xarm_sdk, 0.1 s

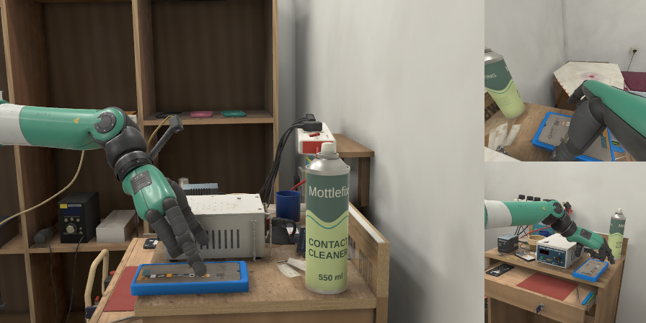R 796 243 55, 41 39 -83, 70 -71 1, 86, tips 21 -14 152, 22 130 153, 8 54 93. Camera 1382 -284 340, -67 72 -18, 74 68 -2
arm.set_servo_cartesian([795.9, 243.4, 55.0, 179.0, -34.1, 45.3])
arm.set_gripper_position(612)
arm.move_thumb(21.3, -14.1, 151.5)
arm.move_index(21.5, 129.6, 152.7)
arm.move_middle(8.5, 54.5, 93.1)

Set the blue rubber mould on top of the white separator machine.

arm.set_servo_cartesian([794.3, 238.3, 50.8, 179.0, -34.1, 45.3])
arm.set_gripper_position(611)
arm.move_thumb(21.9, -13.9, 152.2)
arm.move_index(21.2, 129.2, 152.9)
arm.move_middle(8.5, 54.2, 92.9)
